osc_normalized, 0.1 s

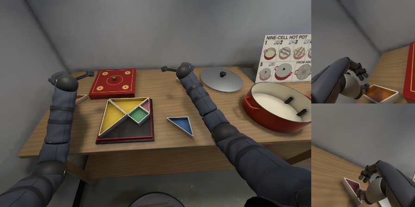R 765 -250 95, 37 -17 -91, 83 -37 41, 23, tips 15 28 124, 24 66 125, 6 66 125, -10 40 66, -21 40 59. L 683 388 134, 36 30 -88, -68 -56 -47, 13, tips 15 -33 124, 24 -61 126, 7 -61 126, -10 -40 66, -21 -40 59. Base. Camera 129 -9 559, 67 -7 -74, -11 -99 0

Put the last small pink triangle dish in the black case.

[0.021, -0.013, -0.050, 0.000, 0.002, -0.043, 0.53, 0.000, 0.000, 0.000, 0.000, 0.000, 0.000, 0.000, 0.000, 0.000, 0.000, 0.000, 0.000, 0.000, 0.000, 0.000, 0.000, 0.000, 0.000, 0.000, 0.000, 0.000, 0.71, 0.000, 0.000, 0.000, 0.000, 0.000, 0.000, 0.000, 0.000, 0.000, 0.000, 0.000, 0.000, 0.000, 0.000, 0.000, 0.000, 0.000, 0.000]
